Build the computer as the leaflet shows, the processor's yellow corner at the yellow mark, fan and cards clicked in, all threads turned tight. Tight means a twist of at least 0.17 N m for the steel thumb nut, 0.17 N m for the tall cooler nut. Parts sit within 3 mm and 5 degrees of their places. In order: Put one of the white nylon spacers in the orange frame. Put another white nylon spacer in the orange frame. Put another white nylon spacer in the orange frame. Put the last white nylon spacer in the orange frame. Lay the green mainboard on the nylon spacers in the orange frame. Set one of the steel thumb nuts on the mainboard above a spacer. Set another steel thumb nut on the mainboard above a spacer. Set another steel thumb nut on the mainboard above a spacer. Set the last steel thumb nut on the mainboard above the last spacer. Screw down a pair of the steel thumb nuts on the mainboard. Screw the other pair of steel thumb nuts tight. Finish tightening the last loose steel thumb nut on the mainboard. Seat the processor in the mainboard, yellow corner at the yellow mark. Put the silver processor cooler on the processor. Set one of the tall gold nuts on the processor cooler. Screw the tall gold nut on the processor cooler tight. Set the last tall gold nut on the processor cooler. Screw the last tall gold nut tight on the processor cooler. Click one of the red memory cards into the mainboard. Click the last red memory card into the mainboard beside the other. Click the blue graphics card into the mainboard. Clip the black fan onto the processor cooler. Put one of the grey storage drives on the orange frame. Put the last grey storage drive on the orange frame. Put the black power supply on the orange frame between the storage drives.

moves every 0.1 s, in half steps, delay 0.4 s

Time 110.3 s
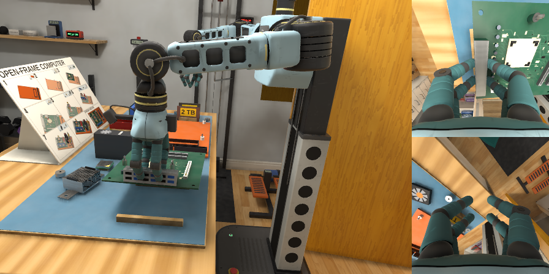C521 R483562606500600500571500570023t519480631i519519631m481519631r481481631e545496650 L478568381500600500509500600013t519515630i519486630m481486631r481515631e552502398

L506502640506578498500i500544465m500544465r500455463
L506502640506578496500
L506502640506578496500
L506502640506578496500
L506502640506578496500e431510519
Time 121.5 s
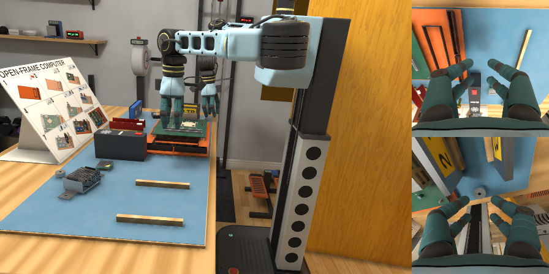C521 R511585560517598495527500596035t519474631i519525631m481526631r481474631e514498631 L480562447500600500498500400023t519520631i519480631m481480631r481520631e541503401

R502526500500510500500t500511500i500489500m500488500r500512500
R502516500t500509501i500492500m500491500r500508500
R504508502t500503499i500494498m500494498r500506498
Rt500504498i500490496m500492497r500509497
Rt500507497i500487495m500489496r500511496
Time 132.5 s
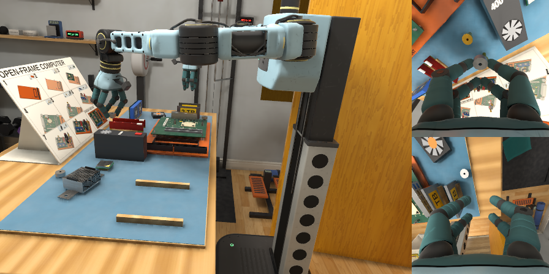C521 R483562590500600499516500599030t519477631i519524631m481523631r481477631e546497632 L425564472486599510440500420019t519517630i519482631m481494627r481507628e498507424

hold
hold
L521506517500510500500
L541514539500520500500
L563522564500532500500
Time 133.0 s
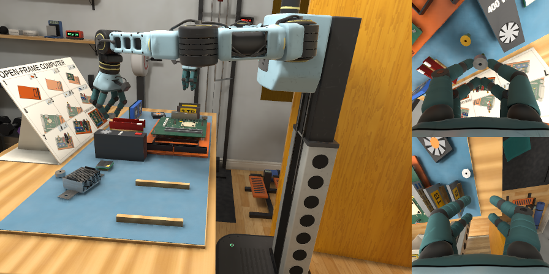C521 R483562589500600500516500599030t519477631i519524631m481523631r481477631e546497632 L425565471486598511440501420019t519517630i519482631m481494627r481507628e498507424

L576526579500540500500
L584530586502544500500
L588532590502546500500
L588532588502546500500e493514521
L586532586500544498500
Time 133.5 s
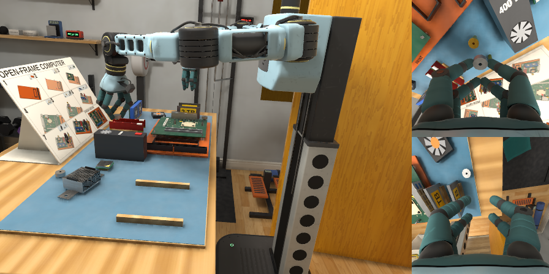C521 R483562589500600500516500599030t519477631i519524631m481523631r481477631e546497632 L430567476487598512433500425019t519517630i519482631m481494627r481507628e498508423

L575526575500538498500
L560520560500532498500
L537512538
L519506517502510500500
hold
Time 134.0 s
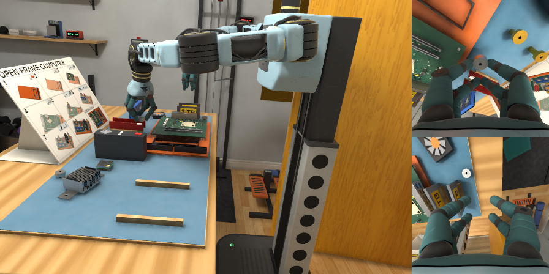C521 R483562589500600500516500599030t519477631i519524631m481523631r481477631e546497632 L447573495491598515413500450019t519517630i519482631m481494627r481507628e498511425

hold
hold
hold
L505506492
L509514485498500500500
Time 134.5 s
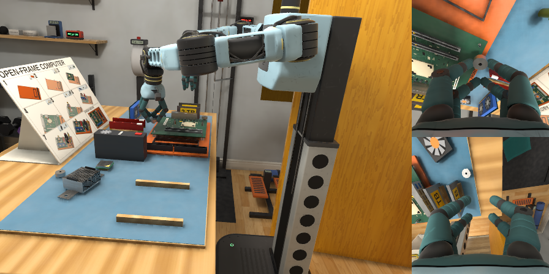C521 R483562589500600500516500599030t519477631i519524631m481523631r481477631e546497632 L455576503494598516407501463019t519517630i519482631m481494627r481507628e497513428

L511524481
L511528481
L507524485
L505518492
L504514496
L502512498
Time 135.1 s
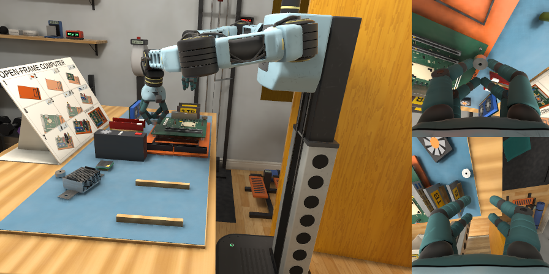C521 R483562589500600500516500599030t519477631i519524631m481523631r481477631e546497632 L455578502494599516407501463019t519517630i519482631m481494627r481507628e498514427

L502510498
L502508498
hold
hold
hold
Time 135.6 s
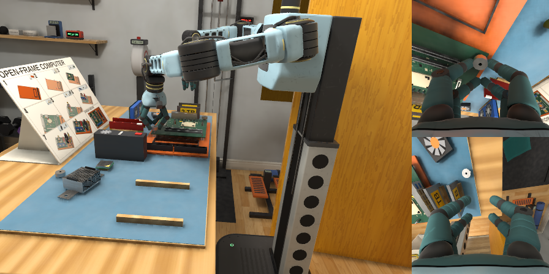C521 R483562589500600500516500599030t519477631i519524631m481523631r481477631e546497632 L456582500494599516407500463019t519517630i519482631m481494627r481507628e499516426

Lt500493498i500510497m500502499r500498499
Lt500498499i500503499m500501500r500499500
Lt500501500i500499500m500499500r500501500
Lt500503500i500497500m500497500r500503500
Lt500505500i500495500m500495500r500505500
Lt500506500i500494500m500488502r500511502
Lt500503500i500497500m500487503r500512502
Lr500510502
Lm500493502r500506502
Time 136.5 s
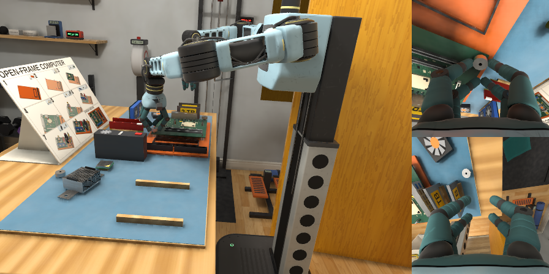C521 R483562589500600500516500599030t519477631i519524631m481523631r481477631e546497632 L456584500494599516407500463021t519519631i519481631m481493628r481508628e499516426

Lr500504501
Lr500502501
hold
L502494498t500502500i500498500m500497500r500503500
L500472494500498500500
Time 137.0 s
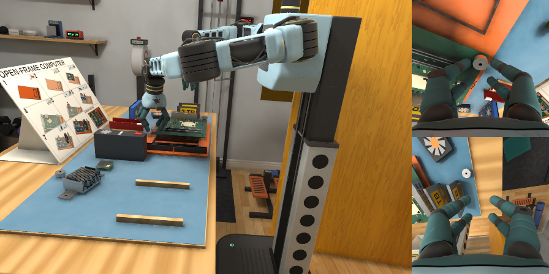C521 R483562589500600500516500599030t519477631i519524631m481523631r481477631e546497632 L456584500494599516407500463031t519524631i519476631m481480630r481521630e499516426

L493446484502494500500r500502500
L479428459504484502500
L465422432506472504500
L452426411508464505500e522466438
L445436400510458505500e528470436
L438454390511454507500e530478440
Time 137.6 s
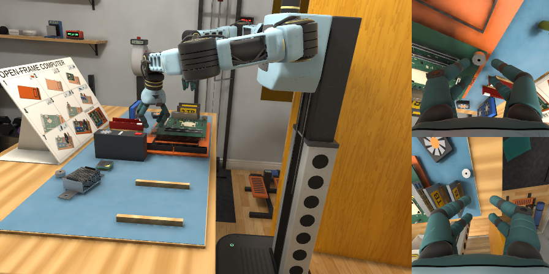C521 R483562589500600500516500599030t519477631i519524631m481523631r481477631e546497632 L456579499494598516408501461035t519526631i519475631m481475631r481525631e499515425

L438472388511452509500
L436486384511450509500
L436494382509450511500
L436498382509450511500
L436500382507448512500
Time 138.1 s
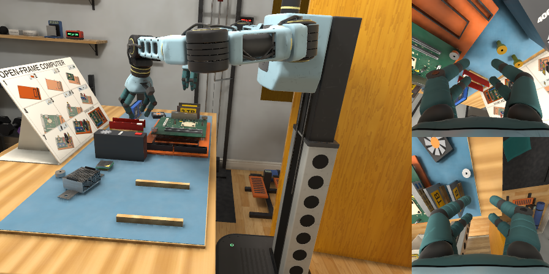C521 R483562589500600500516500599030t519477631i519524631m481523631r481477631e546497632 L444565480485597520422501438035t519526631i519474631m481475631r481525631e503509413

L434500384507448514500
L434500384505450514500
L436504384505450516500e511498487
L436512386503450516500
L438530392503450516500
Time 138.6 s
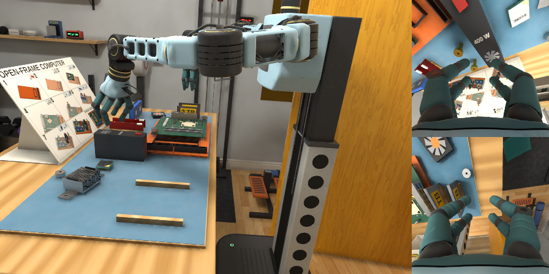C521 R483562589500600500516500599030t519477631i519524631m481523631r481477631e546497632 L430564456471594518449501414035t519526631i519474631m481475631r481525631e510509404

L441548398501454514500
L445566406499458512500
L452576417499462512500
L465576434499470510500
L477566453499480508500
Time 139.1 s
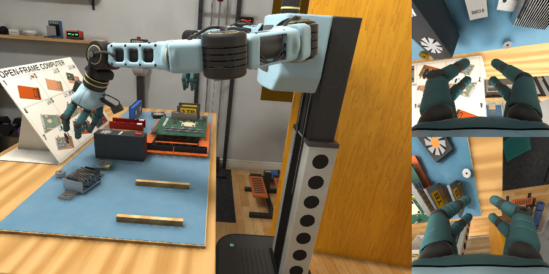C521 R483562589500600500516500599030t519477631i519524631m481523631r481477631e546497632 L416567432457590508483501402035t519526631i519474631m481475631r481525631e512509402

L488542475498488506500
L495522490
hold
hold
hold
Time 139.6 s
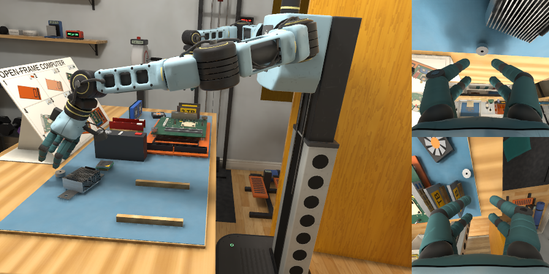C521 R483562589500600500516500599030t519477631i519524631m481523631r481477631e546497632 L407582417451587498505501400035t519526631i519474631m481475631r481525631e509516407

hold
hold
L504498502
hold
L502498502
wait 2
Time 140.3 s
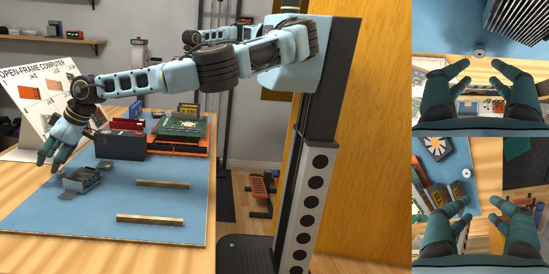C521 R483562589500600500516500599030t519477631i519524631m481523631r481477631e546497632 L407584416450586497507500400035t519526631i519474631m481475631r481525631e508517408

hold
L502506500500490500500
L502516500500480500500
L502526500500476500500
L500530500500482500500t500495500i500506500m500506500r500494500
L502524500t500489500i500512500m500511500r500489500
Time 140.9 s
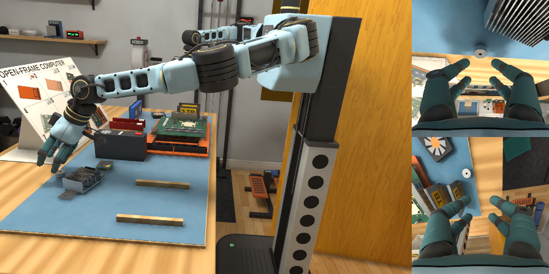C521 R483562589500600500516500599030t519477631i519524631m481523631r481477631e546497632 L407584417450586497507500400035t519526631i519474631m481475631r481525631e508517409

L502516500t500491500i500508500m500508500r500492500
Lt500497499i500506498m500506498r500494498
Lt500495498i500510496m500509497r500491497
Lt500493497i500513495m500511496r500489496
hold
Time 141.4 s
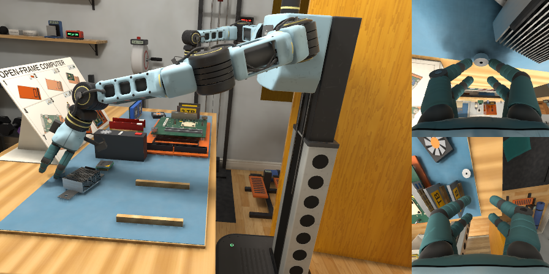C521 R483562589500600500516500599030t519477631i519524631m481523631r481477631e546497632 L406588416451587491518500402026t519521631i519479631m481479631r481521631e507519412

Lt500492498i500512496m500506498r500494498
hold
hold
L513474507500504500500
L523446516500510500500e515470463
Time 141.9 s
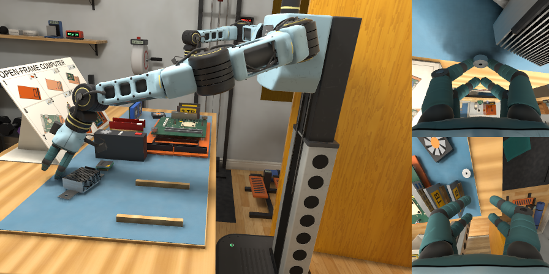C521 R483562589500600500516500599030t519477631i519524631m481523631r481477631e546497632 L406589416451587491519500402018t519518630i519483630m481492628r481508628e507520412

L540416531500520500500
L555402546500530500500
L572400559500538500500
L583410568500544498500
L592432578500552498500
L598452583502558498500
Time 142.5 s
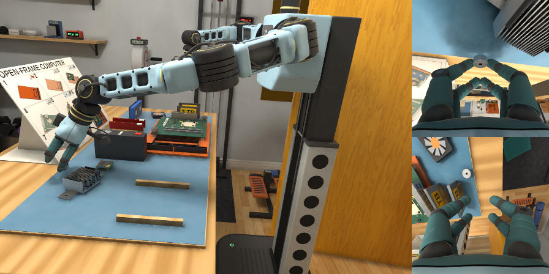C521 R483562589501600500516500599030t519477631i519524631m481523631r481477631e546497632 L409583419450587493514500401018t519517630i519483630m481493627r481507627e509516407

L604474589502562498500
L609488591502562498500
L609496593502562498500
L609498593502562498500e531494480
L609498593502564498500e521490487
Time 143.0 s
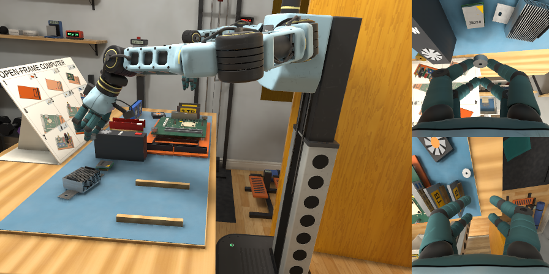C521 R483562589501600500516500599030t519477631i519524631m481523631r481477631e546497632 L425566433450586508483499401018t519517630i519483630m481493627r481507627e520509394

L609498593500564498500
L609498595500564498500
L607498593502562498500
L607500595502562498500
L609500593502562500500
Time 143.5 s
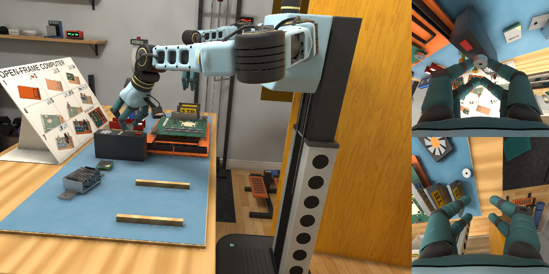C521 R483562589500600500516500599030t519477631i519524631m481523631r481477631e545497632 L447565452459587528443499418018t519517630i519483630m481493627r481507627e528508388

L609500595502562500500
L609500593502562498500
L607506595500562498500
L607514593500562498500
L602530589500560500500e447522544
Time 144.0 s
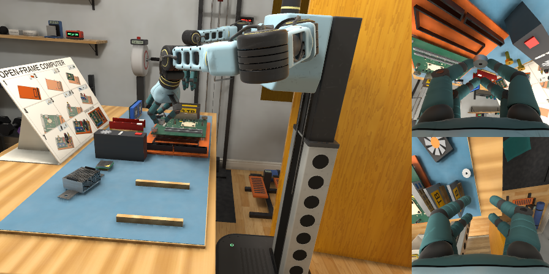C521 R483562589500600500516500599030t519477631i519524631m481523631r481477631e545497632 L469565472475587543413499450018t519517630i519483630m481493627r481507627e529508388

L596542584502556500500e447526548
L581546571502546500500
L566540554502536500500
L542526533500524500500
hold
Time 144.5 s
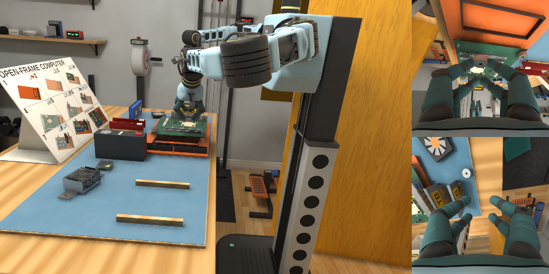C521 R483562589500600500516500599030t519477631i519524631m481523631r481477631e545497632 L491567492495587549400500491018t519517630i519483630m481493627r481507627e521512394

hold
hold
hold
hold
hold
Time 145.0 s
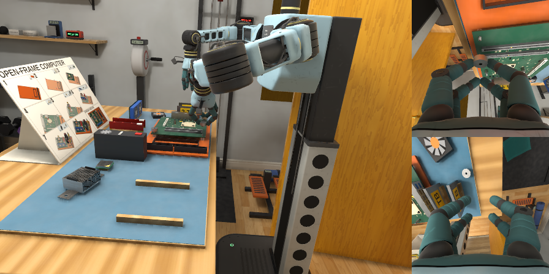C521 R483562589500600500516500599030t519477631i519524631m481523631r481477631e545497632 L503575503508587549401500516018t519517630i519483630m481493627r481507627e514516401

L500500498
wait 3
L501506488
L501514480
L500522476
L500526478
L501524484
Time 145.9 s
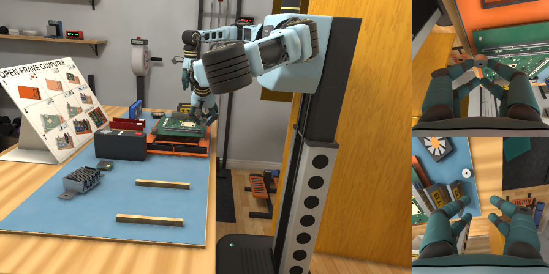C521 R483562589500600500516500599030t519477631i519524631m481523631r481477631e546497632 L503575503508587549401500516018t519517630i519483630m481493627r481507627e514516401

L501518492
L502512498
L502510500
L502510500
L502510498
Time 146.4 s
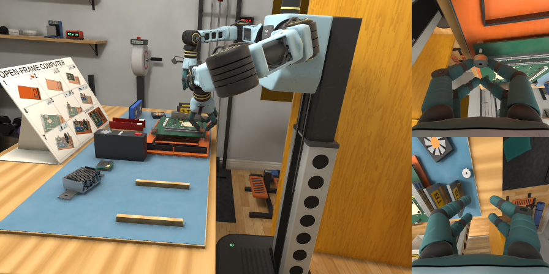C521 R483562589500600500516500599030t519477631i519524631m481523631r481477631e546497632 L503579499508587549401500516018t519517630i519483630m481493627r481507627e517517399

hold
hold
hold
R498498496500518500500t500497500i500502500m500502500r500498500 Lt500494498i500509497
R494498494500536500500 Lt500498499i500503499m500501500r500499500
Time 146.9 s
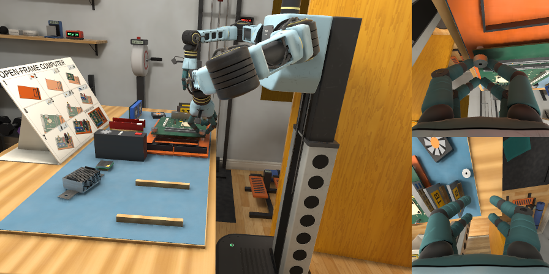C521 R483562589500600500516500599030t519477631i519524631m481523631r481477631e545497632 L503582499508587549401500516018t519517630i519483630m481493627r481507627e517518399

R489498493500558500500 Lt500501500i500499500m500499500r500501500
R487500493500572500500 Lt500503500i500497500m500497500r500503500
R485498493500580500500 Lt500505500i500495500m500495500r500505500
R483498491500582502500 L502496498t500506500i500494500m500489502r500511502
R483498491500582502500e479490491 L502474494t500503501i500497501m500488503r500512503
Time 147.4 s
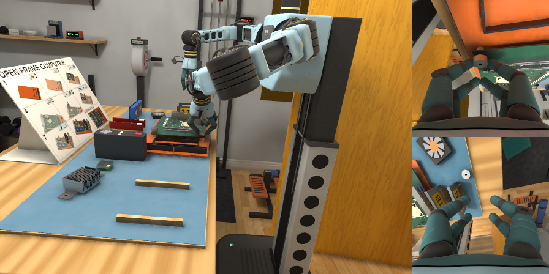C521 R483562589500600500521500598033t519476631i519524631m481524631r481476631e545497632 L503582499508587549401500516018t518517630i519483630m481493627r481507627e517519399

R483500491500582500500 L497448486498500502500m500490503r500510503
R483498493500584500500 L492420468494500502500m500493502r500507502
R483498491500584500500 L485406451490500503500
R485498491500584502500 L479408429486500501500
R485498491502584502500 L474420414482500501500
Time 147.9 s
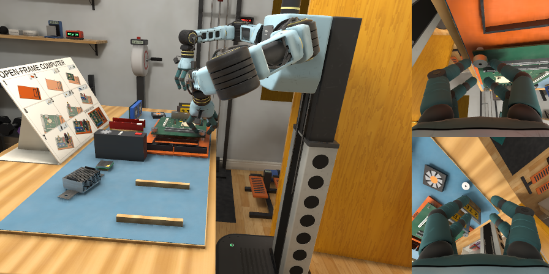C521 R479562587500600500571500570035t519474631i519525631m481525631r481475631e542496630 L502581498508587549401500516031t518524631i519476631m481484629r481516629e517518399

R485500493502584500500 L469444398478500502500m500499500r500501500
R485500493500582500500e479490489 L464466388474500504500
R485500493500582500500 L462484380472500502500
R485500493500582502500 L462494378472500502500
R487504493500584500500 L461498376472500504500
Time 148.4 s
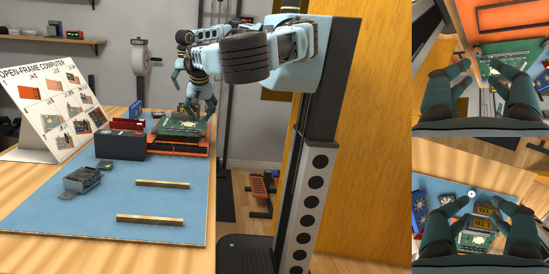C521 R475562586500600500599500517035t519474631i519525631m481525631r481475631e538495629 L499564487506590542401499515030t518523631i519477632m481477631r481523631e522509392

R488504495500584500500 L459500377472500504500
R490506495500584500500 L459500377472500504500
R488506495500584502500 L461500376472500504500
R485512493500584502500 L462500378472500504500
R483520493500584500500e475500486 L464500384474500504500
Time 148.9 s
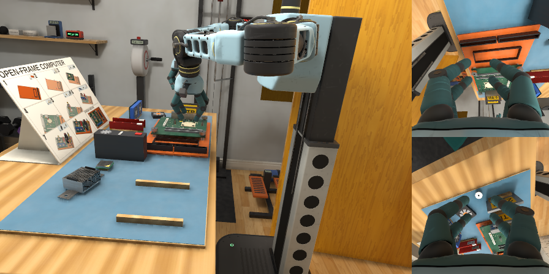C521 R472562585500600500591500458035t519474631i519525631m481525631r481475631e534494627 L491560463504597526401500515030t518523631i519477632m481477631r481523631e532504386

R481542491500582500500e469504482 L469508404478500502500
R479562493500582500500e467508480 L479514429482500501500
R483580493500582502500 L487514459
R488586495500580502500
R494580496500566502500
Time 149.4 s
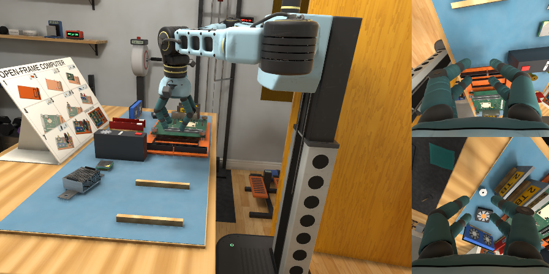C521 R469565583500600500551500414035t519474631i519525631m481525631r481475631e531494625 L482560438501600508401500516030t518523631i519477632m481477631r481523631e540503383

R496566498498548502500
R498542500498526502500
hold
hold
hold
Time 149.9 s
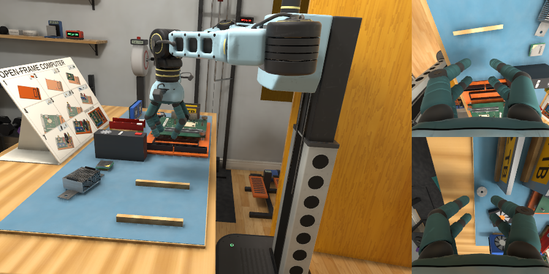C521 R465580582500600501496501400035t519474631i519525631m481525631r481475631e524498621 L479562428501600501401501515030t518523631i519477632m481477631r481523631e540503383

hold
hold
hold
R502498502
hold
L504498502
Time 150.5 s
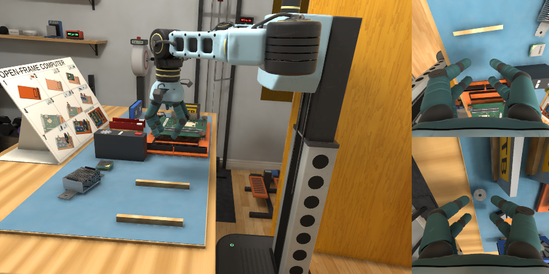C521 R464585582500600500485500401035t519474631i519525631m481525631r481475631e523500621 L479562428501600500401501516030t518523631i519477632m481477631r481523631e540503383

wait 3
R504510502500510500500
R504520502500518500500
R504530502502518500500
R502532502500514500500t500507500i500494500m500494500r500506500
R502526502t500503500i500498500m500498500r500502500
